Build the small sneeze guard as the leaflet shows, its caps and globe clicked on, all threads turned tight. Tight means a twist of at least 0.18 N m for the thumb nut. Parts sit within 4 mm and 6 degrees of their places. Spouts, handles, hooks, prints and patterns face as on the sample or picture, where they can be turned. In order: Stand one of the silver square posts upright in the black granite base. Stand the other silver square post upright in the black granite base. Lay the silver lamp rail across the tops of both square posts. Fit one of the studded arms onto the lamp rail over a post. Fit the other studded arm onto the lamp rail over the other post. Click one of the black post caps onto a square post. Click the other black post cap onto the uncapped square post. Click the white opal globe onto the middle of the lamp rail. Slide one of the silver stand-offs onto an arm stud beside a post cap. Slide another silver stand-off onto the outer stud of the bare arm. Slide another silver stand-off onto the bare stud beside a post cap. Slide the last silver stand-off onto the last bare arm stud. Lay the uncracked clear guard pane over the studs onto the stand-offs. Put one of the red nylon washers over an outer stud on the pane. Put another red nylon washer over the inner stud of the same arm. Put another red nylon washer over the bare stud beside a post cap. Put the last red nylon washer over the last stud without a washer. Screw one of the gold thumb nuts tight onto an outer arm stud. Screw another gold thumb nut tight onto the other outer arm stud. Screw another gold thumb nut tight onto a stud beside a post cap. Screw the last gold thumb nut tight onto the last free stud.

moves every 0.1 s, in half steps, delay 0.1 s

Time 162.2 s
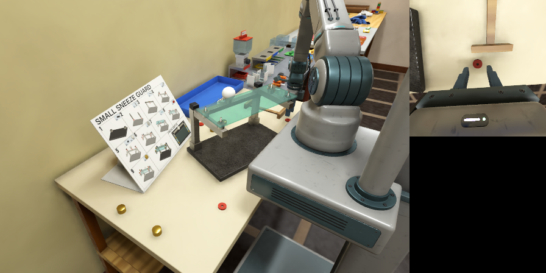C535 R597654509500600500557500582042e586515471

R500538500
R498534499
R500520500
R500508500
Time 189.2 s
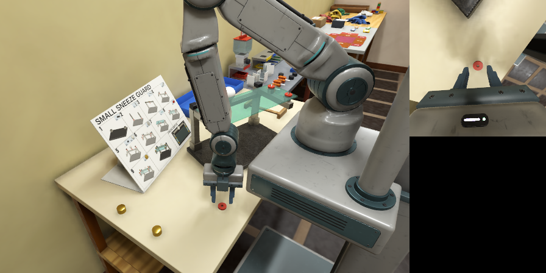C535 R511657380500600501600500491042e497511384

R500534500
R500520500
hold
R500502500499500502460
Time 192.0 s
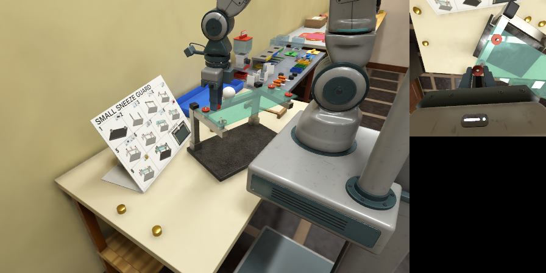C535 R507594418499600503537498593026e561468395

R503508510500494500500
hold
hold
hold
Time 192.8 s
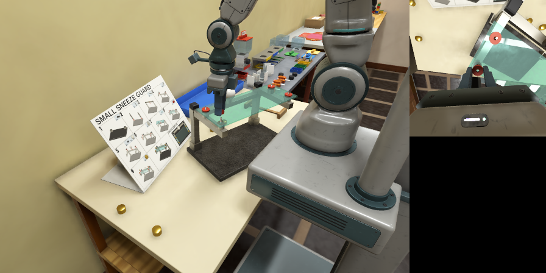C535 R510599418498600504535497594026e559469396

R503524500
R502518501
R500510500
hold
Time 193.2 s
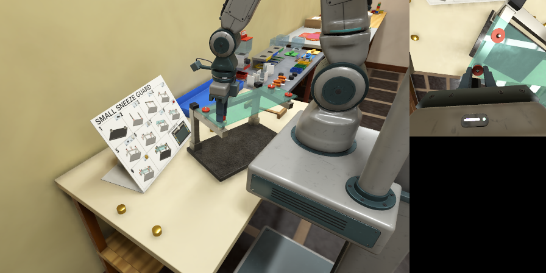C535 R511604418498600504535497594026e554470398

hold
hold
R502506501
R502510501
R500508500
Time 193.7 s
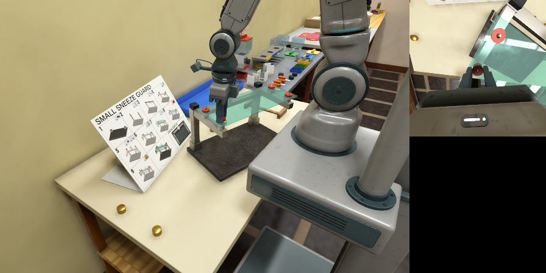C535 R511605418498600504535497594026e553470398

hold
R500500500
hold
R500500500500500500516
hold
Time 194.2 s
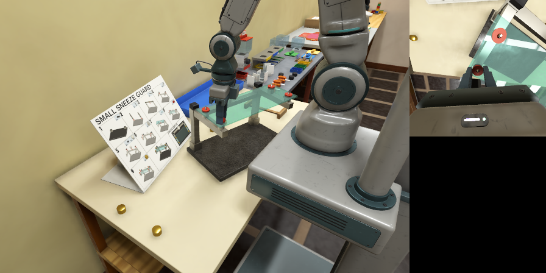C535 R511606418498600504535497594026e553470399

hold
hold
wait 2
R497474498
R486448492
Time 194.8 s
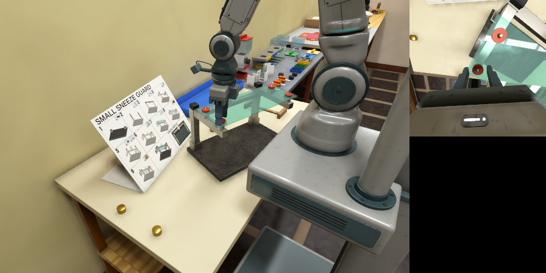C535 R511605418498600504535497594042e554470398

R461442475
R438458456498500499500
R427494437
R434528427498500499500
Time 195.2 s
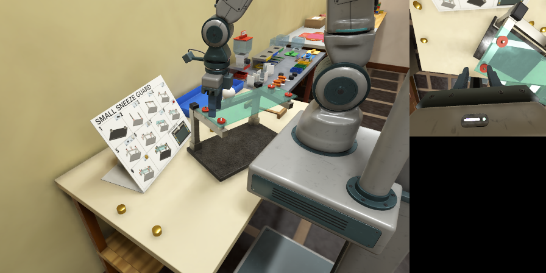C535 R501595412498600503535497594042e556469394

R446554423
R454566426497500500500
R458572427
R460574428
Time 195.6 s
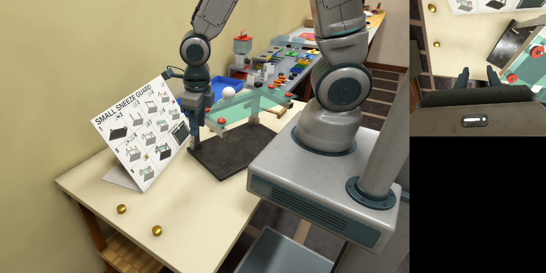C535 R492605398499600503535498594042e543473394

R459574430498500499500
R458572431
R454572433
R452570432
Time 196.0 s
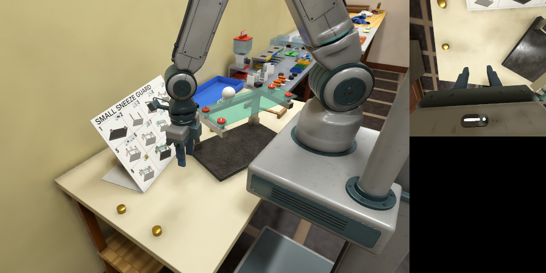C535 R482622382500600502535498594042e520486386

R451570431497500500500
R449570433
R449570437
R450568438
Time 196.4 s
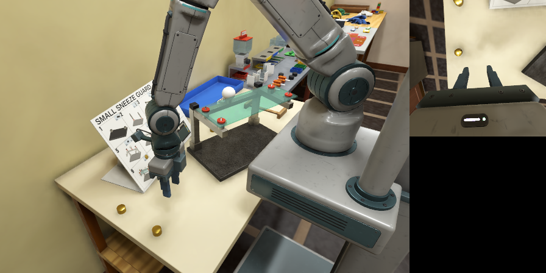C535 R472637369500600501535499594042e506499376

R459556447
R470540462
R483522479497498500500
R492510490e490512508
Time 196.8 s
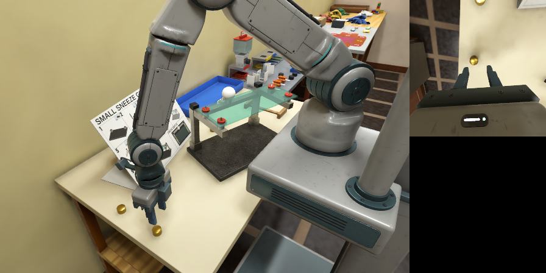C535 R464647359500600501535499594042e500509370

R497504498499500502500e495504507
hold
hold
hold
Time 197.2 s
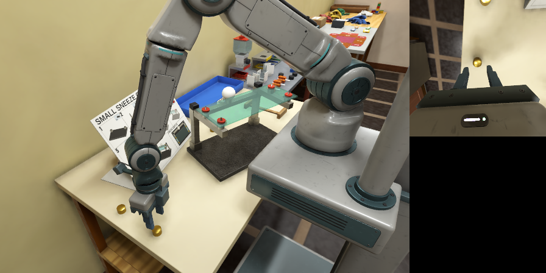C535 R463648358500600500535500594042e499510371

R500516500
R500532497
R500544497
R498542499
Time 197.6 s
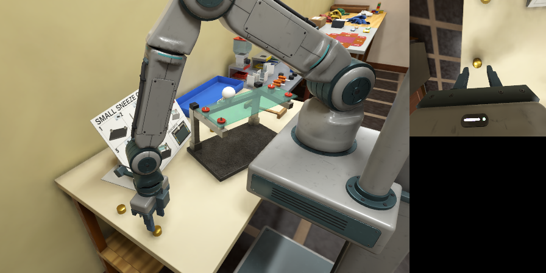C535 R463653358500600500535500594042e497514370

R500540503
R499534502
R500520500
hold
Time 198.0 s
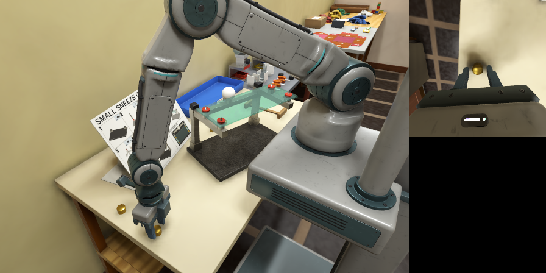C535 R463660358500600500535500594042e494519369

hold
R500500500500500500460
R500500500500500500460
R500500500500500500467
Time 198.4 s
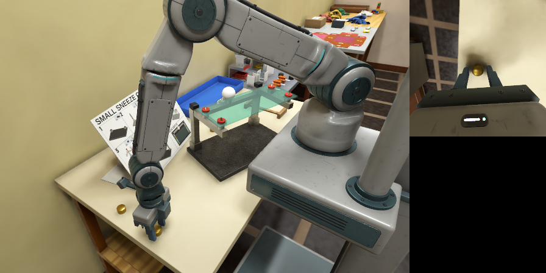C535 R463661358500600500535500594033e494520369

hold
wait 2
R504472505500498500500
R508444510500496500500
R520422527500488500500
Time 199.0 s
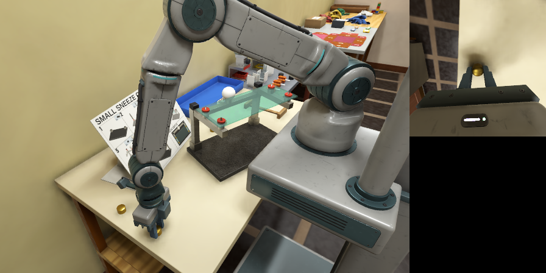C535 R463659358500600500534500594026e495518369

R533416543501478498500
R539414552501474498500
R541414556503472500500
R543414557502472501500
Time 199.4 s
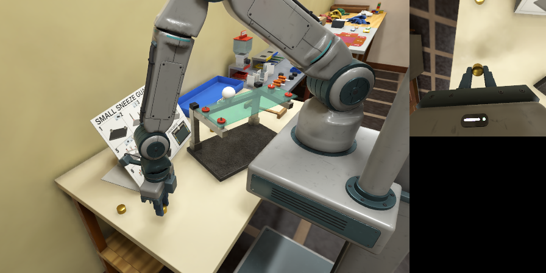C535 R469642365500600500522500598026e503503377

R541414556500472500500
R543416557501474498500
R543416557503472500500
R544418555503472500500
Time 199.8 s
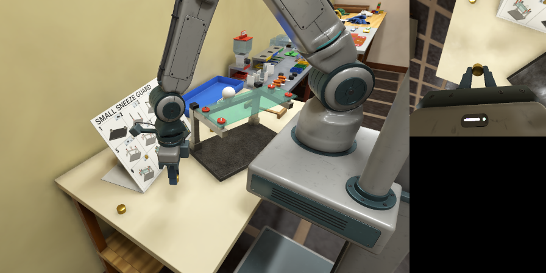C535 R477625377499600501502499600026e517488388

R546420559503472500500
R549428566501472498500
R553436571500472500500
R558446575500472500500
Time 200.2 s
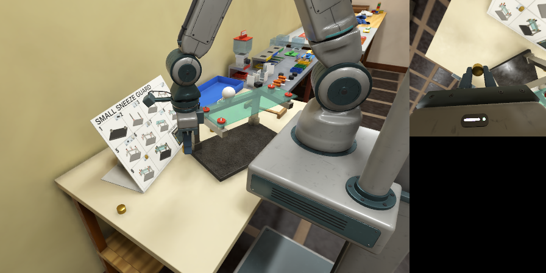C535 R488607391499600502479498598026e541474398

R560454579503472500500
R560462581503472500500
R560468579503472500500
R551474567501476498500
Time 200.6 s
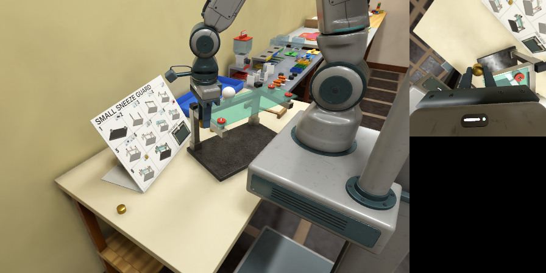C535 R501598407498600502461497592026e558469398

R538480551501482498500
R521488529501490498500
R510494514
hold
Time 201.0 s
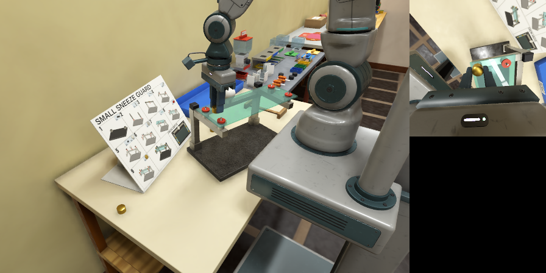C535 R508594416498600502451497587026e563468396

hold
R500500500
hold
R502504501
R513520506502500501500
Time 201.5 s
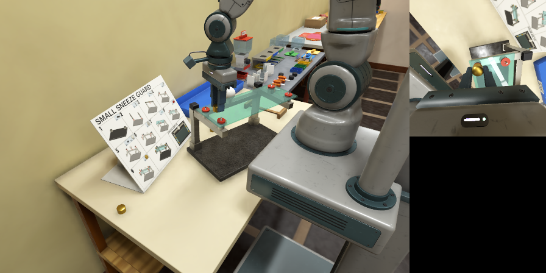C535 R508594416498600503451497587026e563468396

R522536511
R519540511
R508532506
R502524501
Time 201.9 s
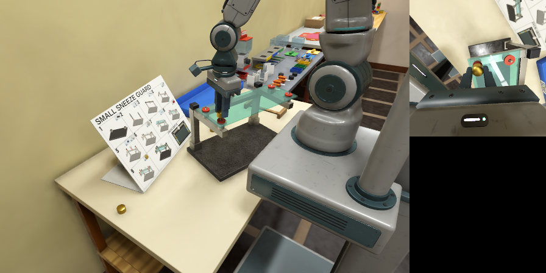C535 R511601418498600503451496587026e559469401

R500518500
R500512500
hold
hold
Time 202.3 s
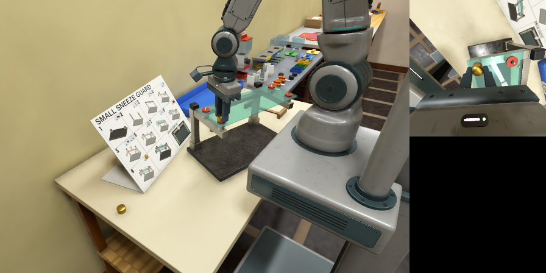C535 R511604418497600504451495587026e557470402

hold
R502502501
R500502500498506499500
R500502500497542500500
R500502500496584502500
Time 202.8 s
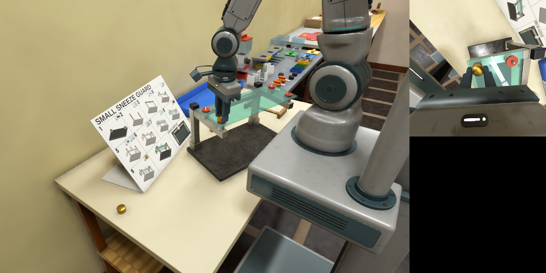C535 R511604418497600504461496592026e557470401

R500502500496606502500
R500502500495610504500
R500502500495612504500
R500502500495612504500
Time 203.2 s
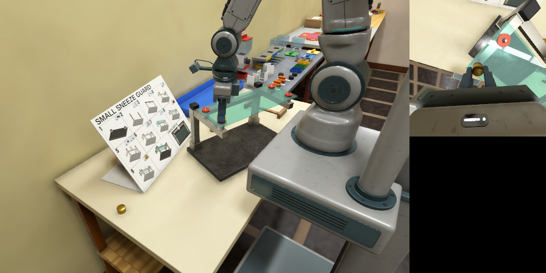C535 R511604418497600504535497594026e556470399

R500502500493612503500
R500502500493612503500
R500504500495612504500
R500504500495612504500
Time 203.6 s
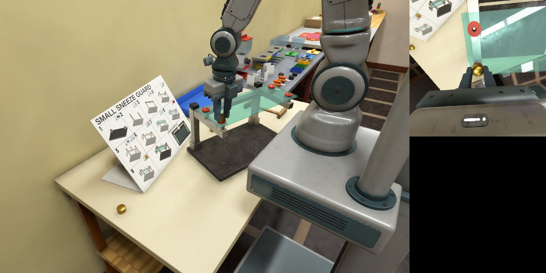C535 R511603418497600504586500551026e556470398

R499502502495612504500
R499502502495612504500
R500502500495612504500
R502504501495612504500
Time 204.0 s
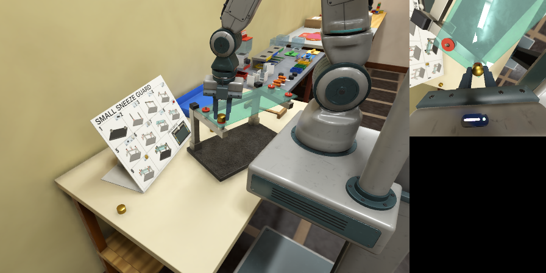C535 R511604418497600504594504466026e554470396

R502502501495612504500
R500502500495612504500
R500502500493612503500
R500502500493604503500
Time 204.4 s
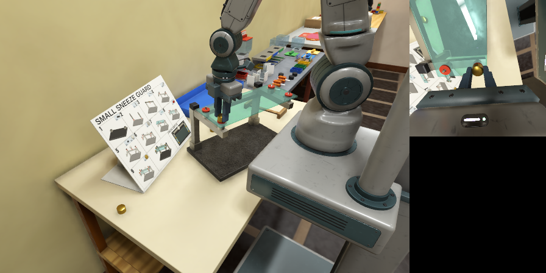C535 R511604418497600504542505409026e553470394

R501502498496568502500
R501504498497528500500
hold
hold
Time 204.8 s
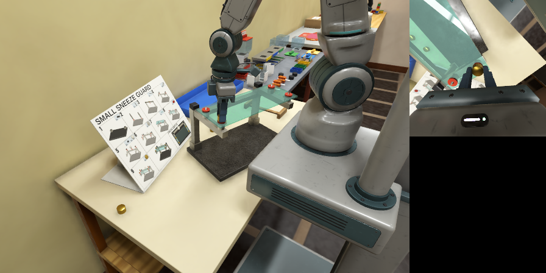C535 R511604418497600504513505401026e553470393

R501502498497500498510
R501502498497500498508
R500502500498494499500
R500500500500456500500
